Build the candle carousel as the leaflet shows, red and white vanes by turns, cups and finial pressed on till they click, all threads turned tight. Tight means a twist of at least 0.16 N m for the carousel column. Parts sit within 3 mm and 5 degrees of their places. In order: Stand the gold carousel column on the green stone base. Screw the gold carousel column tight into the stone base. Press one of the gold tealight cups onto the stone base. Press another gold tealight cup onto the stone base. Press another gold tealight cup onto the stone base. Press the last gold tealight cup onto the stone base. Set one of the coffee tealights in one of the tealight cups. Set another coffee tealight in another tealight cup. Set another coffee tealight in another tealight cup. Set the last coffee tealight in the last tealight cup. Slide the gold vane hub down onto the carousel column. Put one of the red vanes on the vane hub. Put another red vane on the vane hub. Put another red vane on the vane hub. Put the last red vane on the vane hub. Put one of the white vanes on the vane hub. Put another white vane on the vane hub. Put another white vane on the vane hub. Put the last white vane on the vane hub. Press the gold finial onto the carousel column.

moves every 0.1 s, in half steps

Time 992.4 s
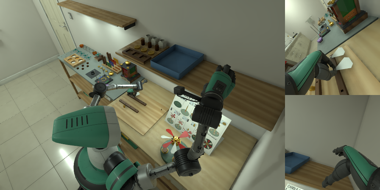C544 R556603371518563575558432544096t515488623i521606624m504606625r487607622l472604602e531673326 L457770530496600504574506433000t515462625i516446626m506456574r490460566l478461560e405696475

Lt501495498i501506498m500500499r500500499l501500498
Lm500500497r500500497
Lt500494498i501506498l501500497
Lm500500497r500500497
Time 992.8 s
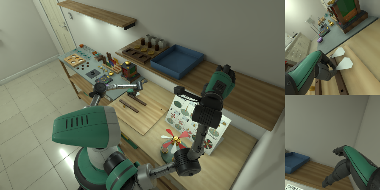C544 R556603371518563575558432544096t515488623i521606624m504606625r487607622l472604602e531673326 L457770530496600504574506433000t515462624i517447626m506456571r490460564l479461558e405696475

L500496500m500500497r500500497l500500498
L500482500m500500497l500500498
L502466499500502500500
L506464489500504500500m500500498r500499498l500499498
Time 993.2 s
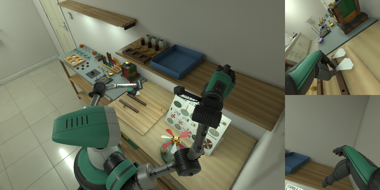C544 R557603371518564575558432544096t515488623i521606624m504606625r487607622l472604602e531673326 L458766530496600504574506433000t515462624i517447625m506456568r490460561l479461555e404695475

L514468474500506500500
L532468445502510499500e497478497
L549464420502512499500e508470493
L561462403502514499500
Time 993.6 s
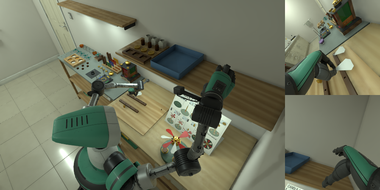C544 R556603371518564575558432544096t515488623i521606624m504606625r487607622l472604602e531673326 L464759520497600505569506428000t515462624i517447625m506456567r490459559l478460554e404690474

L565462398500516497500
L563460396500516497500
L563460396499516498500e539474484
L565460395500516500500e548470479
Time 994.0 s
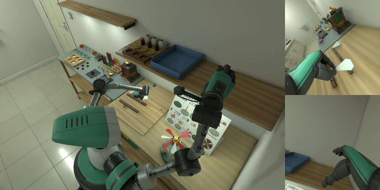C544 R556603371518563575558431544096t515488623i521606624m504606625r487607622l472604602e531673326 L478751498499600506560505420000t515462624i517447625m506456567r490459559l478460554e410685472

L565458395502516499500e550476478
L563458396500518497500e550476475
L562460398500518497500e555460462
L562458398500518497500e558454454
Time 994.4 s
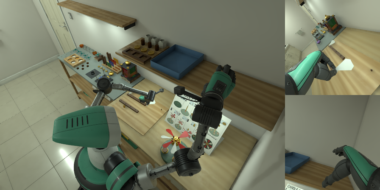C544 R557603371518564575558432544096t515488623i521606624m504606625r487607622l472604602e531673326 L491742475501600508550506413000t515462624i517447625m506456567r490459559l478460554e421679466

L562460395500520497500t502494498m500500499r500499499e556450445
L562458395499522496500e550456445
L559462395500524497500e550468445
L558462393500526497500e545462436
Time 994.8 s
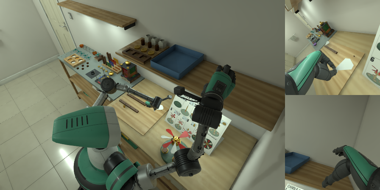C544 R557603371518563575558432544096t515488623i521606624m504606625r487607622l472604602e531673326 L504734453504600508536506407000t515462624i517447625m506456566r490459559l478460554e433670454

L558464393499528496500e543464433
L556468392499530496500
L556470392499530496500
L555474390500532494500
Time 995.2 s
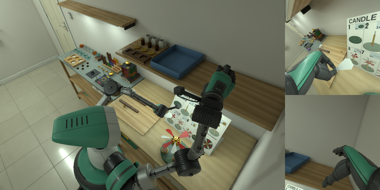C544 R556603371518563575558431544096t515488623i521606624m504606625r487607622l472604602e531673326 L517727429508599506515505401000t515462624i517447625m506456566r490459559l478460554e442665440

L557478389500534494500e548526458
L555482387499534496500e553544461
L551486388499532496500e546534452
L548494391499532496500
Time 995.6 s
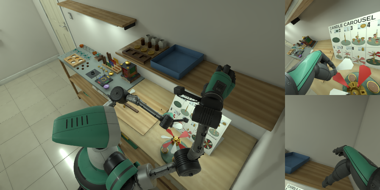C544 R557603371518564575558432544096t515488623i521606624m504606625r487607622l472604602e531673326 L529723405512599504491505401000t515462624i517447625m506456566r490459559l478460554e453671430

L543500398499530496500
L533508420499526496500
L523514445499520496500
L513522472499512498500
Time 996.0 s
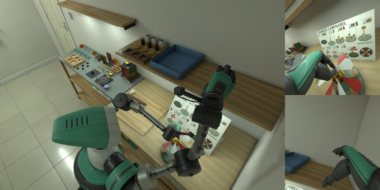C544 R557603371518563575558431544096t515488623i521606624m504606625r487607622l472604602e531673326 L536724387515599501472505404000t515462624i517447625m506456566r490459559l478460554e458674419

L503524492
L500514500
L498504501
hold
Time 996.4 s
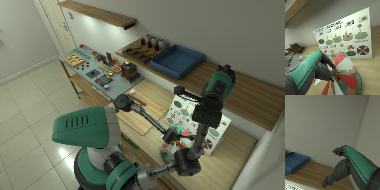C544 R557603371518564575558432544096t515488623i521606624m504606625r487607622l472604602e531673326 L537728386515599500470504405000t515462624i517447625m506456566r490459559l478460554e459676419

hold
hold
hold
hold
L506502500510492499500e515526484
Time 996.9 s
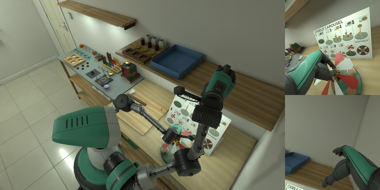C544 R557603371518563575558432544096t515488623i521606624m504606625r487607622l472604602e531673326 L537727386515599501471505404000t515462624i517447625m506456566r490459559l478460554e459676419

L510504502518484500500e534578478
L507508502514488501500e528580486
L503510503506494500500e511544498
L498506501
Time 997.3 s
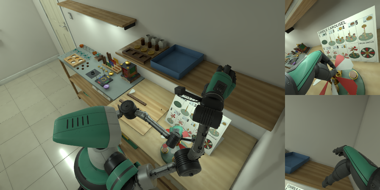C544 R557603371518564575558432544096t515488623i521606624m504606625r487607622l472604602e531673326 L538729387514599510478513403000t515462624i517447625m506456566r490459559l478460554e464688416

L497506500
L497508497
L502506499
hold
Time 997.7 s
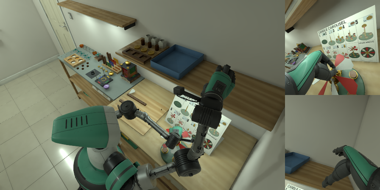C544 R556603371518563575558431544096t515488623i521606624m504606625r487607622l472604602e531673326 L538730387515598510478513403000t516461624i516447625m506456566r490459559l478460554e464689416

L500504500
hold
hold
hold
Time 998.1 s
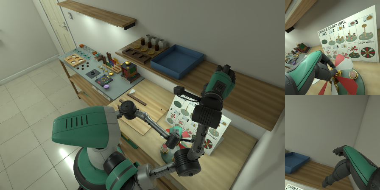C544 R556603371518563575558431544096t515488623i521606624m504606625r487607622l472604602e531673326 L538730387515598510478513403000t516461624i516447626m506456566r490459559l478460554e464689416

hold
Lt500495499
hold
hold
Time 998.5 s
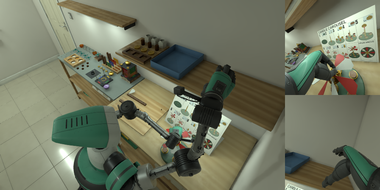C544 R556603371518563575558431544096t515488623i521606624m504606625r487607622l472604602e531673326 L538730387515598510478513403000t516462624i517447625m506456566r490459559l478460554e464689416

L500498500e497490500
L500494500e495476497
L498490501e493474495
L498488501e496480495
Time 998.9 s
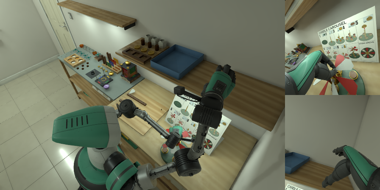C544 R557603371518563575558431544096t515488623i521606624m504606625r487607622l472604602e531673326 L538729387514598510478513403000t515462624i517447625m506456566r490459559l478460554e463685416

Le497492500
hold
hold
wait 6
L500500497490498498500
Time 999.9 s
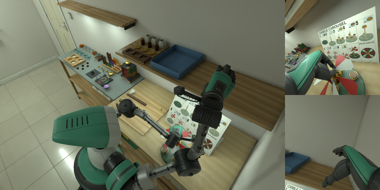C544 R557603371518563575558431544096t515488623i521606624m504606625r487607622l472604602e531673326 L538728387514598510478513403000t515462624i517447625m506456566r490459559l478460554e463684416

L500500497482496495500e493494519
L500502500485496495500
L498504501e497492505
L499506498e500494497
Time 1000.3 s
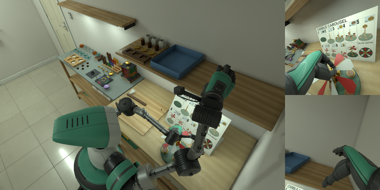C544 R557603371518564575558432544096t515488623i521606624m504606625r487607622l472604602e531673326 L538729386517599501480504402000t515462624i517447625m506456566r490459559l478460554e462683418

L500506500
L500508500
L500506500
hold
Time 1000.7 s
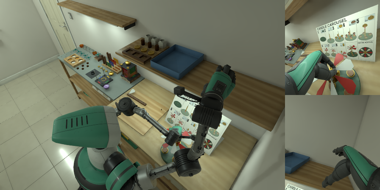C544 R556603371518563575558431544096t515488623i521606624m504606625r487607622l472604602e531673326 L538730386517599501480505402000t515462624i517447625m506456566r490459559l478460554e462683418

hold
hold
hold
hold
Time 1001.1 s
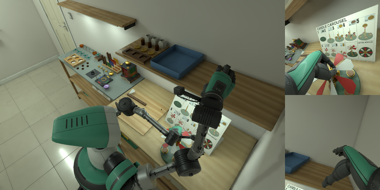C544 R556603371518563575558431544096t515488623i521606624m504606625r487607622l472604602e531673326 L538730386517599501480505402000t515462624i517447625m506456566r490459559l478460554e462683418

hold
L500508500500504500500
L500512500501506502500
L499512498500512503500
L499506498500522503500
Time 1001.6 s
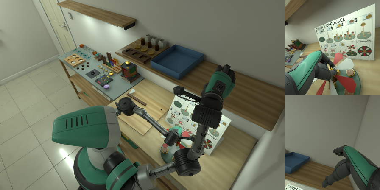C544 R556603371518563575558431544096t515488623i521606624m504606625r487607622l472604602e531673326 L538731386517599501476505403000t516462624i517447625m506456566r490459559l478460554e462683420

L497502497501534502500
L496502493500544500500
L492502491500558500500e476492558
L489502491498570501500e470496569
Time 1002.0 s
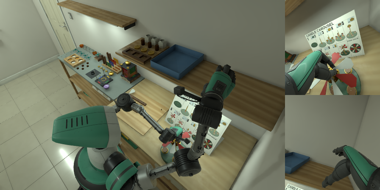C544 R556603371518563575558431544096t515488623i521606624m504606625r487607622l472604602e531673326 L537732385516599496447505416000t516462624i517447625m506456566r490459559l478460554e458682429

L488502492498574501500e466502573
L488502492500576500500e466510570
L488502495500576500500e465516566
L486502496500576500500
